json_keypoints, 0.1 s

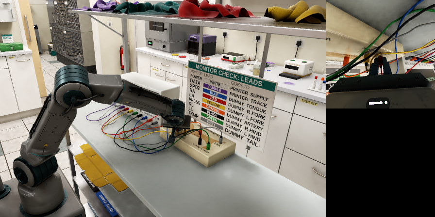R 613 -125 933, 53 50 -68, -69 73 0, 12. Base. Camera -20 -827 1437, 56 72 -40, 79 -61 1
{"arm": {"points": [549.2, -184.8, 1015.1, 623.6, -136.3, 932.9, 601.9, -113.3, 932.9]}, "base": [0.0, 0.0, 0.000]}

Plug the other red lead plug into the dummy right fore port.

{"arm": {"points": [551.2, -184.2, 1003.2, 621.1, -131.9, 920.3, 607.3, -117.3, 920.3]}, "base": [0.2, 0.0, 0.000]}
